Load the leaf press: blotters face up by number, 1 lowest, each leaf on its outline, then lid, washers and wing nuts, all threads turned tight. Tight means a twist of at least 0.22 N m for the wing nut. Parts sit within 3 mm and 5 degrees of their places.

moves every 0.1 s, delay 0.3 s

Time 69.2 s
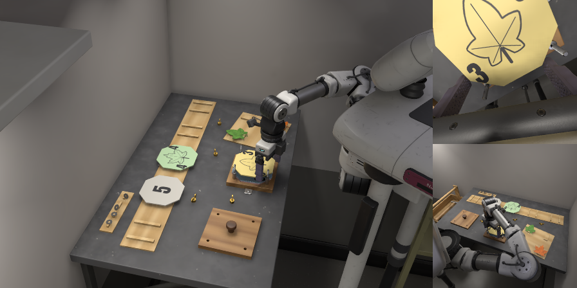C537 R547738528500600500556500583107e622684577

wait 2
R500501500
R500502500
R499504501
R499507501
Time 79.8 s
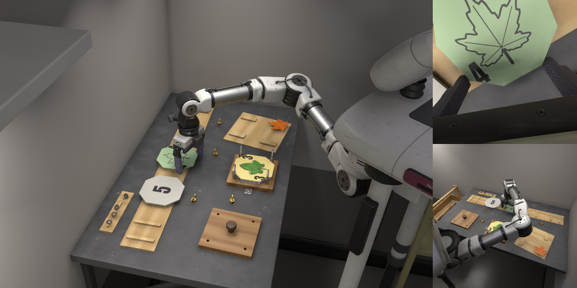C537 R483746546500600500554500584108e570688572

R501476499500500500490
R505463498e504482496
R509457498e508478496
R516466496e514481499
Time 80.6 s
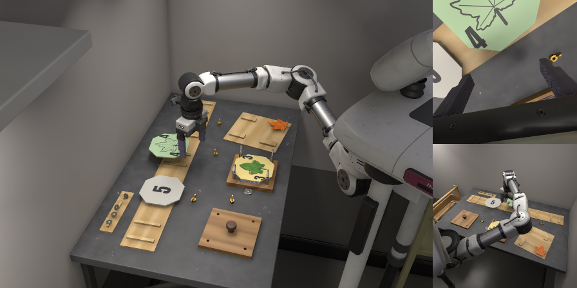C537 R487729545500600500554500584097e573680570

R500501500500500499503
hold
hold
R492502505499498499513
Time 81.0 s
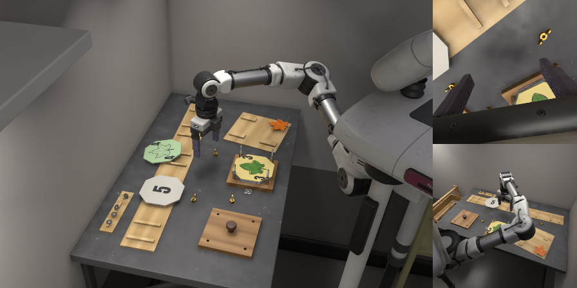C537 R497727542499600500554500584097e582678573

R482504511499495498500
R470506518498492496500
R461508523497489495500e460513487
R457509526497488494500e455512481
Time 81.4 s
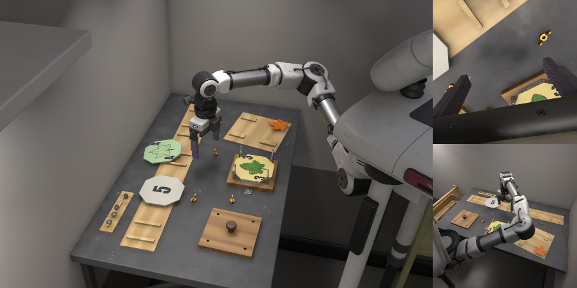C537 R496727543501600500553500585110e580679572

R460508525498489495500e456513479
R469506519499491496500e466510480
R480505513499494498500
R490502506
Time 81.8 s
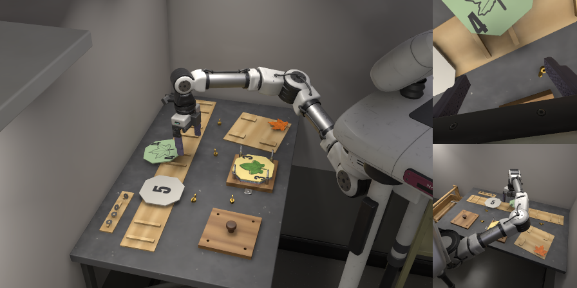C537 R480731552508600497540500592110e564684567

hold
hold
R500500501
R500501501
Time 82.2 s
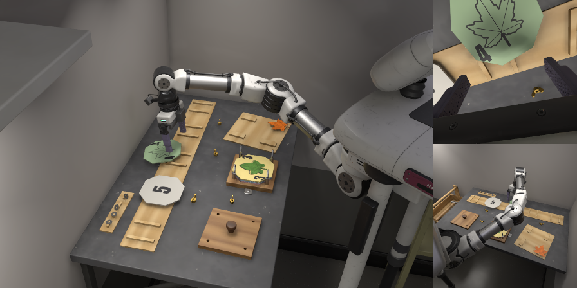C537 R471733558513599495532500595110e553687561

R500508500501500499500
R500516499503501499500
R501520499502501499500
R502520500
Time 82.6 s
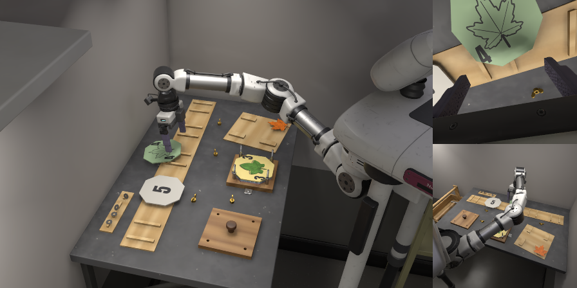C537 R471733558513599496532500595110e553687561

R502517500
R501513500
R500508501e500502501
R498506501e499500499
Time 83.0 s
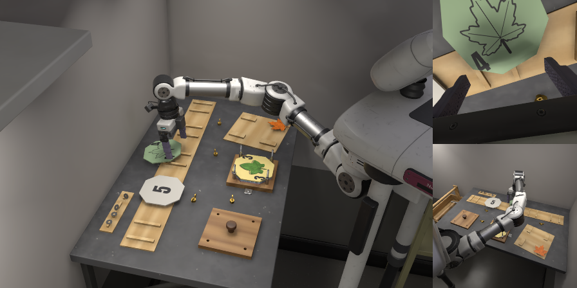C537 R471739558514599498532497595110e553691562

R497503501
R498502501500500500490
R499501501
hold
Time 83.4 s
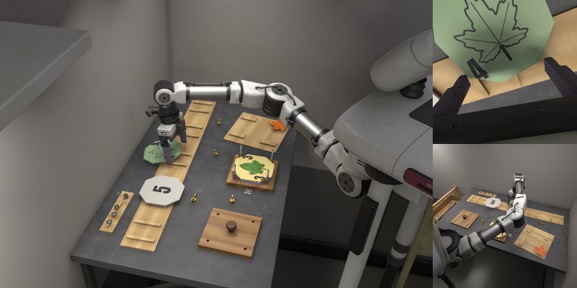C537 R471744558514599498533497595110e554692563

hold
hold
hold
R500498500
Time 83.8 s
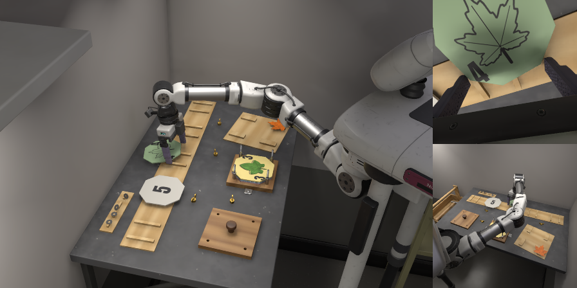C537 R471745558514599498532497595107e553693563

R500489500500500500490
R501476499
R505464498
R510458496e508477498
R519469493501502501500
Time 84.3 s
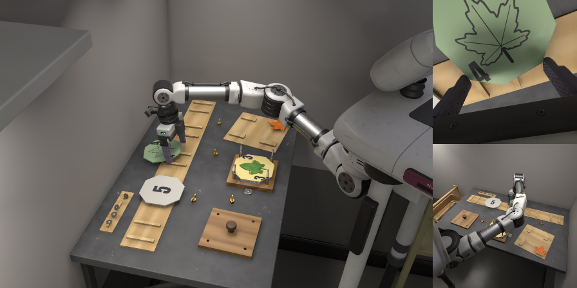C537 R471744559514599498533497595106e553692562

R527484489501503502500
R540496484500504502500
R551499480500505502500e550491524
R559500477500506502500e556489521
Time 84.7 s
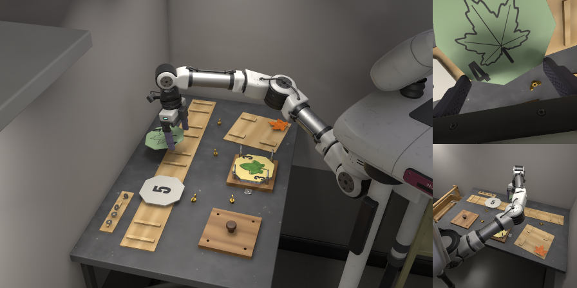C537 R475728557513599499534497594106e557684563

R561500476500506503500e557490517
R561501476500506503500e556492513
R562501476500506502500
R562501476500506502500
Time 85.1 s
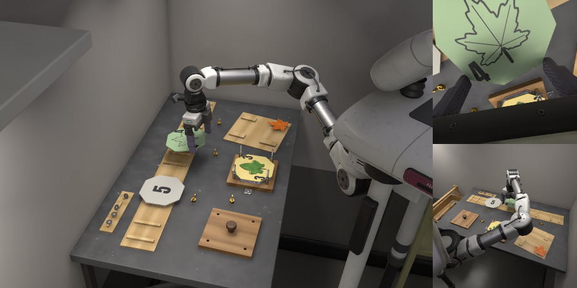C537 R492727550509600499539497592106e577680572

R561501477501506502500e553496502
R558501477501506502500e552496499
R553501479500505502500e548499497
R540501484500504502500
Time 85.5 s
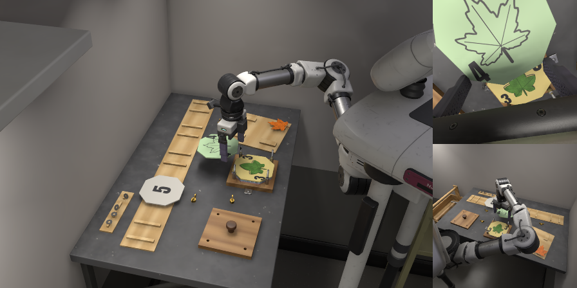C537 R522727538504600499548499588106e601677576

R527500490
R513500495500501500500
R504500498
hold
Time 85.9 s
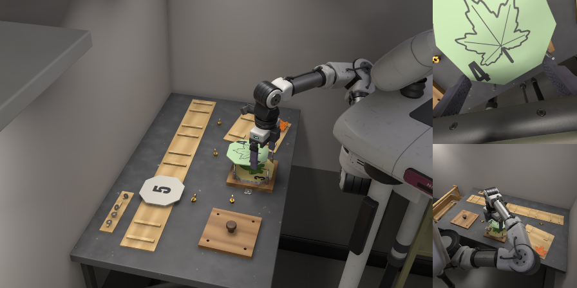C537 R543727529500600501555500584106e621676575

hold
R500510500
R500521500500501500500
R500524499
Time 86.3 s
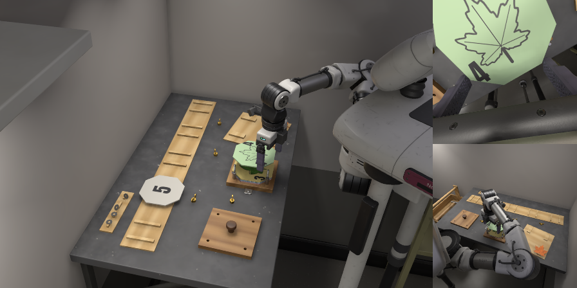C537 R547727528500600500555500583106e624677575

R500519500
R500512500
R500505500
R500501500
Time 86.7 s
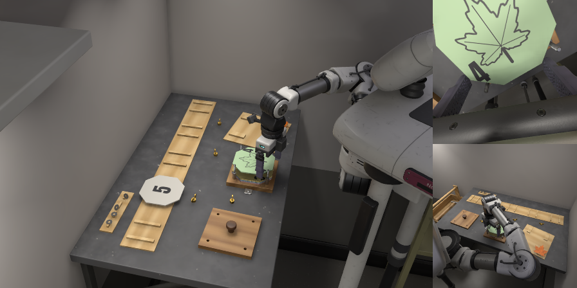C537 R547735528500600500556500583106e623679576

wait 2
R500501500
R500502500500501500500
R500504500
R500506500
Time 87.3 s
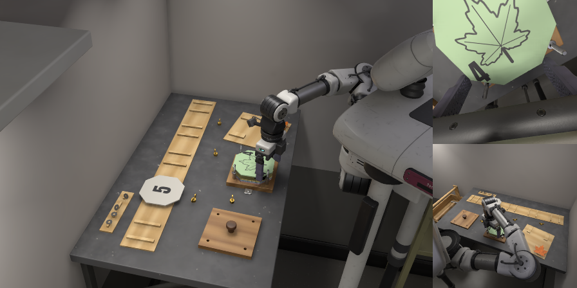C537 R547737528500600500556500583106e623681576

R500506500
R500505500500500500510
R500503500
hold
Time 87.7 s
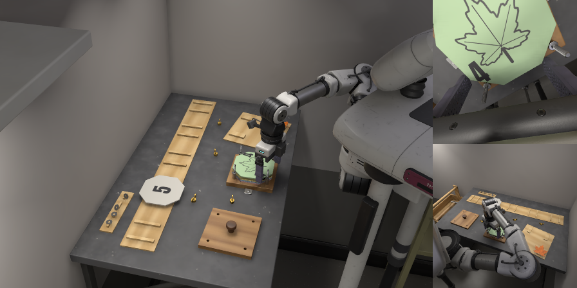C537 R547739528500600500557500582106e623681577

hold
hold
hold
hold
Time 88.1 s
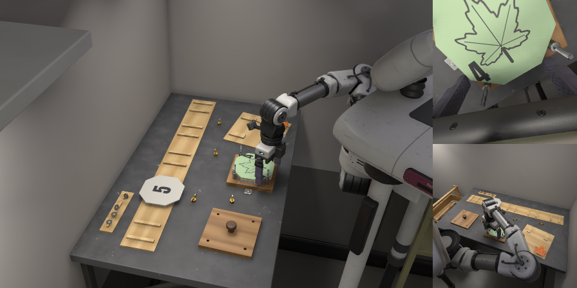C537 R547741528500600500557500582110e623682577

R500492500e503495498
R500484500e504492497
R500476500e503490496
R501473502500499500477e504492496
R503478514e512500498
R506487529500498500500e521509499
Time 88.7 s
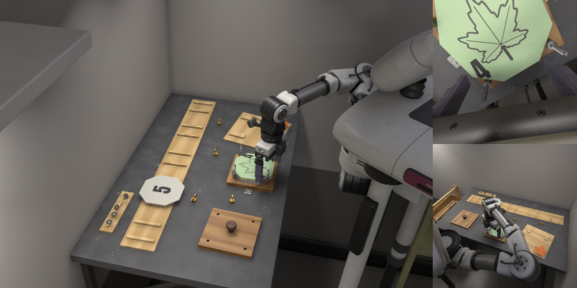C537 R547737528500600500557500582110e624680576

R509493545500497500500e528517499
R511496556500496500500e530521498
R512498562500496500500e529520497
R513501563500496500500e528503490
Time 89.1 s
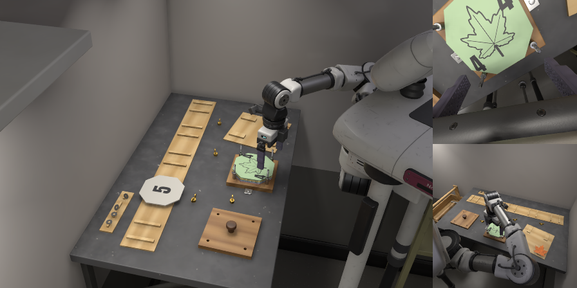C537 R548729532500600500556500583110e629680575

R513504563500495500500e523502491
R512507563501495500500e515509496
R511511563501496500500e511502495
R512513562501496500500e507496495
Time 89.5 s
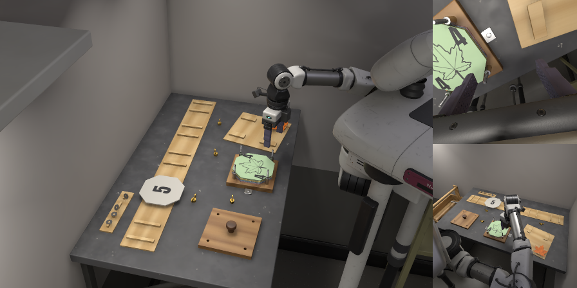C537 R553727559499600499550501586087e641687573

R512512559501496500500e503502499
R510511554501496500500e498510504
R507509542e496508504
R505506527501498500500
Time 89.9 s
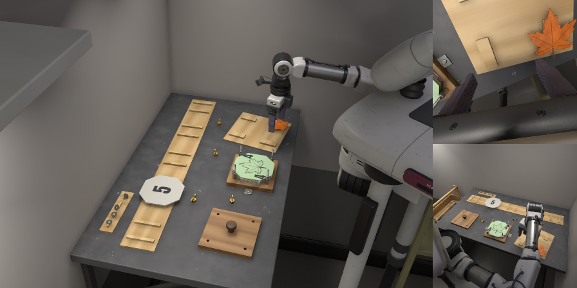C537 R559731586500600499544501590087e647688571

R502502513
hold
hold
hold
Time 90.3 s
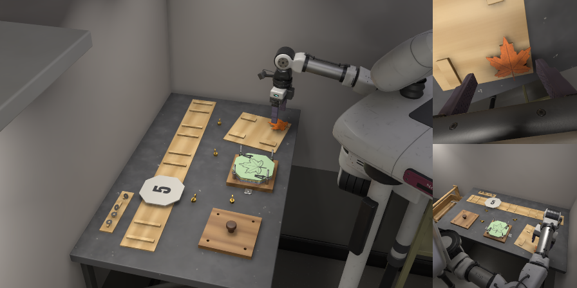C537 R562735603500600499541501591087e646691572

hold
R499512501
R498523501
R498526501
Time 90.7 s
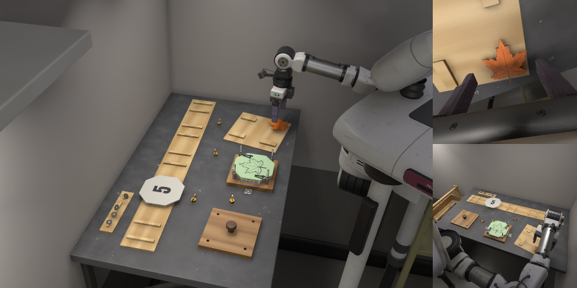C537 R563735605500600500540500592087e646691572

R499522501500500500491e502508501
R500513500
hold
hold
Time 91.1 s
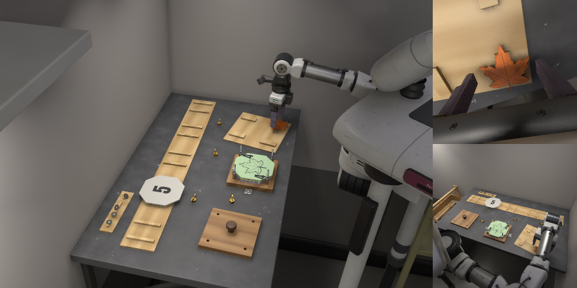C537 R562742605500600500540500592087e646696573

R500498500
R500489500
R500478499
R499465496
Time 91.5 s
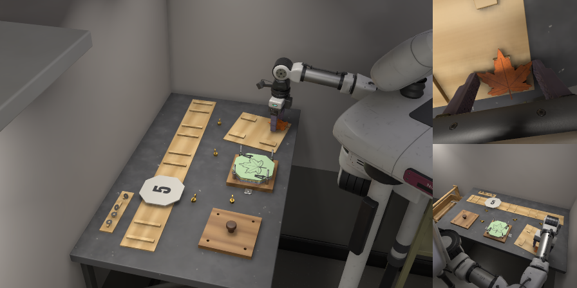C537 R562746605500600500540500592078e646696573

R497458493500499500500e495478497
R494466486
R491480478500498500500
R487492466500497499500
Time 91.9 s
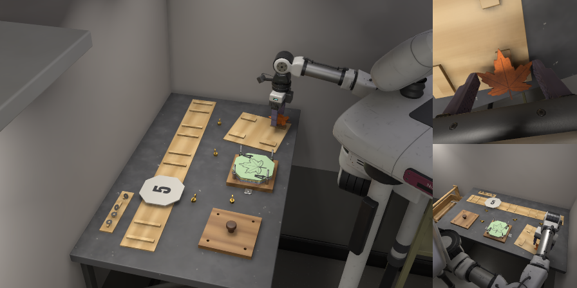C537 R562737605500600500540500592078e646693572

R482498456500496500500e494493500
R479501448500496500500e491491501
R478501444500496500500e486491503
R477500442500496500500e481490504
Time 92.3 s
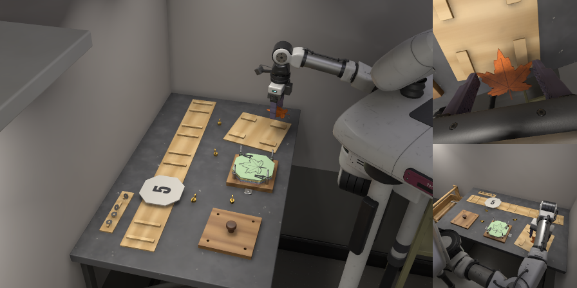C537 R558727595500600500537500593078e644687572

R476501441499495500500e476490505
R476500441499495500500e471489505
R477500442499496500500e467487504
R478500445500496500500e465486503
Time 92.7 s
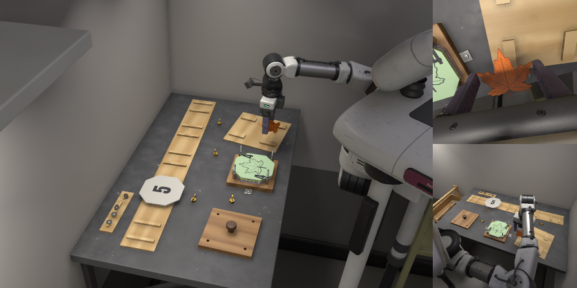C537 R550727575500600501532499595078e638683573

R480500451500496500500e463496506
R484500463499497501500e467508508
R490501476499498501500e477509506
R495500488
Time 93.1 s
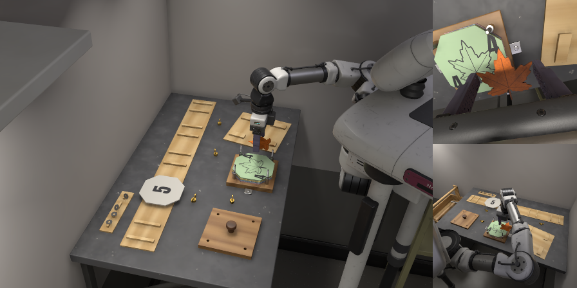C537 R539727547500600501525499597078e624677574

hold
R500500500
hold
R500501500
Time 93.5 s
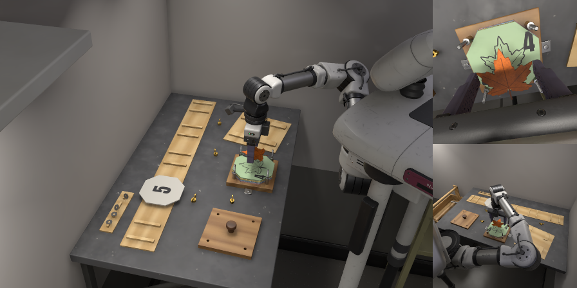C537 R534727536500600501522500597078e614679577

R500508501
R499516501
R499522501
R500524500
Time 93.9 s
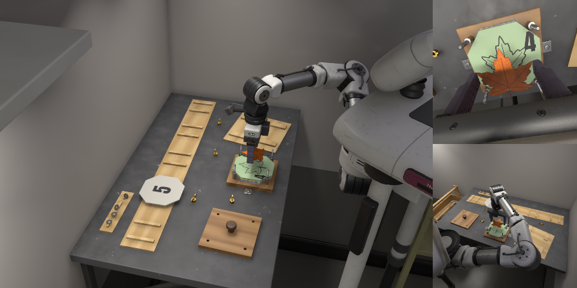C537 R534727535500600500522500597078e614679577

R500520500
R500513500500500500507
hold
R500502501
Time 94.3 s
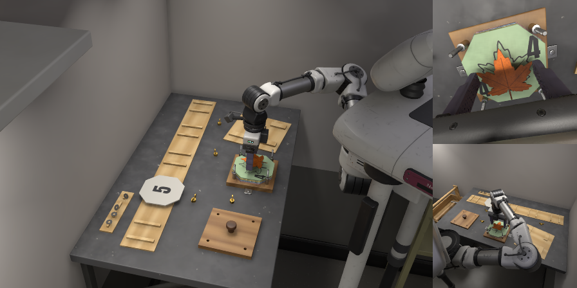C537 R534736536500600500522500598078e614683578

hold
R500500500
hold
hold
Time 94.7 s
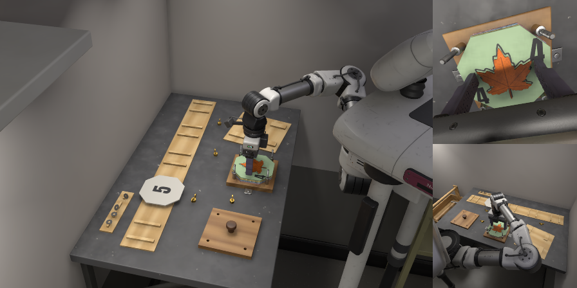C537 R534739536500600500522500598085e614685579

hold
R500493500e501494498
R500485500e501491497
R500479500e501489496
R498476499500500500525
R488480495500497500500
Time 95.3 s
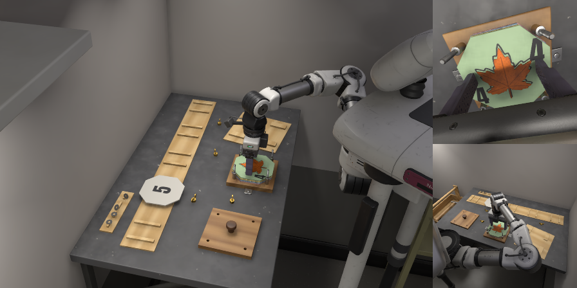C537 R534738536500600500522500598085e614684579

R475487490500495500500
R460493484500492500500
R450496480500490500500e443493492
R445498478500490500500e439495488
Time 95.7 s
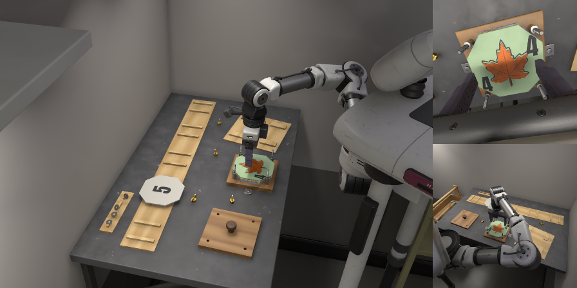C537 R532729535499600500521500598085e612679577

R443500478500490500500e440499485
R443505478500489500500e441504482
R444510478500489501500e445508480
R447513479500490501500e450510479
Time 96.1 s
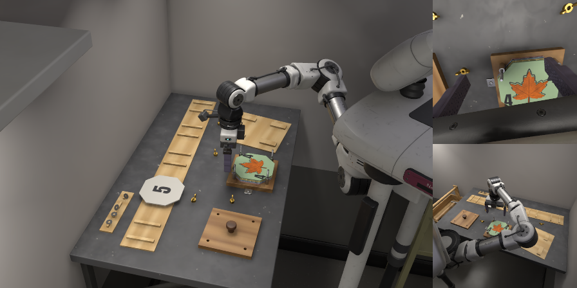C537 R512727527500600500508500600110e589677574

R453513482500491501500e457510479
R465511487500493501500e469510484
R477508492500495501500e481507489
R489504496
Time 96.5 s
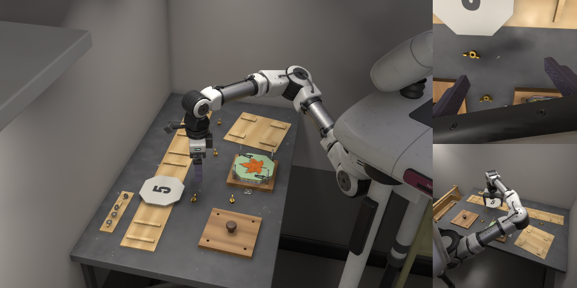C537 R488730518501600500492500600110e565680566

hold
hold
hold
R500509499
